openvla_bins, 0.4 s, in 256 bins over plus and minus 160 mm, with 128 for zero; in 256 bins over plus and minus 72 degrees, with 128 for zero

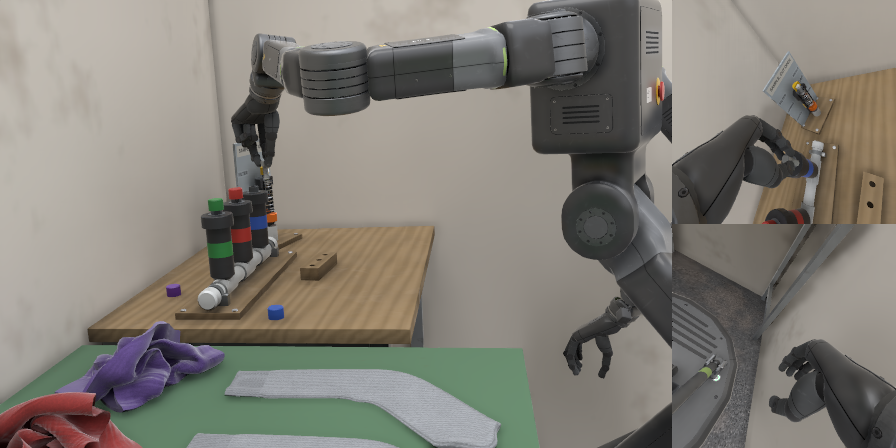R 577 333 1683, 6 98 20, -86 -5 51, 40, tips 15 20 124, 21 74 126, 4 75 125, -12 75 122, -28 77 109. L -138 -126 1442, 6 98 20, 51 14 -85, 5, tips 15 -37 124, 24 -55 125, 6 -58 125, -10 -42 56, -22 -41 51. Base. Camera 1180, -6 -98 -20

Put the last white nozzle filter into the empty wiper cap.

128 128 128 128 128 128 106 128 128 128 128 128 128 128 128 128 128 128 128 128 128 128 113 132 131 128 128 128 0 128 128 128 128 128 128 128 128 128 128 128 128 128 128 128 128 128 128
